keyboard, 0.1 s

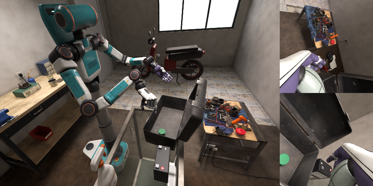R 8 518 589, -14 93 -35, 83 -8 -55, 43, tips 15 5 122, 15 90 122, 6 36 87, -9 32 78, -18 32 70. L 188 493 969, 43 12 -89, -53 -77 -36, 93, tips 15 10 122, 21 -103 119, 4 -105 123, -13 -106 119, -28 -102 98. Camera 757, -5 55 83, 100 9 0

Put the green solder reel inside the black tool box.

R> a3 r2 q1 x1
